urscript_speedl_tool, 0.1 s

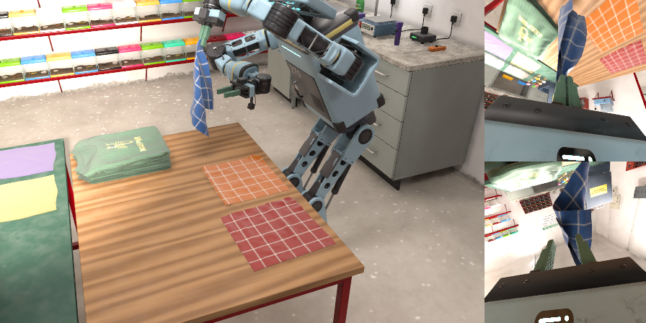R -89 683 1724, -80 -4 -60, 60 0 -80, 39. L -155 456 1645, -29 85 -44, 83 0 -56, 2. Base. Camera 1693, -1 50 86, 100 2 0

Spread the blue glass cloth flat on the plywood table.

speedl(in_tool([0.000, 0.000, 0.000, 0.00, 0.00, 0.00]), a=5) # right
rq_move(164) # right
speedl(in_tool([0.000, 0.000, 0.000, 0.00, 0.00, 0.00]), a=5) # left
rq_move(255) # left
set_base([0.000, 0.000, 0.00])
